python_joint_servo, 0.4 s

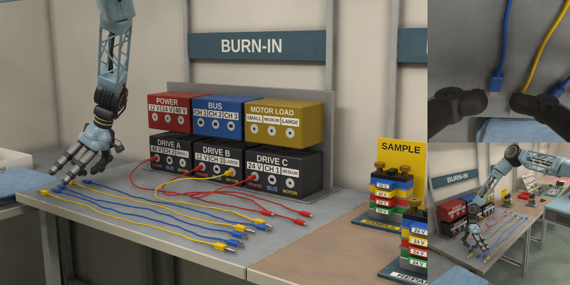R joints 6 77 38 91 -34 29 -157, 644 340 884, -18 33 -92, -95 -30 8, 21, tips 0 -23 158, 30 124 157, 0 21 160, -30 125 157. Torso joints 773. Camera -127 -1266 1330, 62 76 -20, 77 -63 -3
arm.servo_j([0.098, 1.350, 0.656, 1.589, -0.601, 0.502, -2.743])
arm.gripper.move(0.021)
arm.move_thumb(0.000, -0.023, 0.158)
arm.move_index(0.030, 0.124, 0.157)
arm.move_middle(0.000, 0.021, 0.160)
arm.move_ring(-0.030, 0.125, 0.157)
torso.move(0.773)

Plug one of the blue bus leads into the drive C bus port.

arm.servo_j([0.103, 1.412, 0.673, 1.546, -0.662, 0.524, -2.748])
arm.move_thumb(0.000, -0.024, 0.157)
arm.move_ring(-0.030, 0.126, 0.156)
torso.move(0.772)
